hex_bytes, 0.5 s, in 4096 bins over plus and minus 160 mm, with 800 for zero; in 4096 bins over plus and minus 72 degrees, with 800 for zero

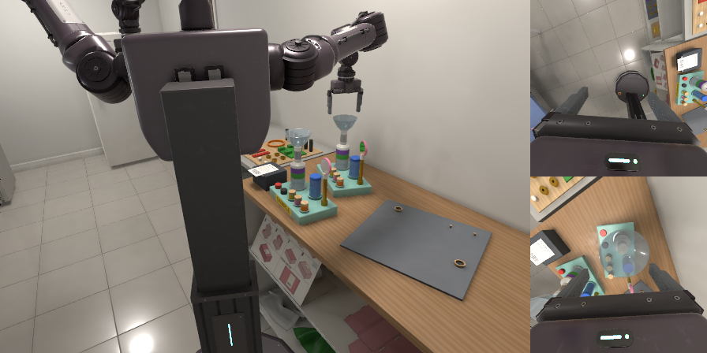R 310 350 1297, 0 100 0, 99 0 12, 110. L -452 157 1168, 0 100 0, 99 0 12, 110. Base. Camera 662, -2 44 90, 100 5 0

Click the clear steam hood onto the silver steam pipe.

4B15E37F08018048000007F68007FD800800800000800800800
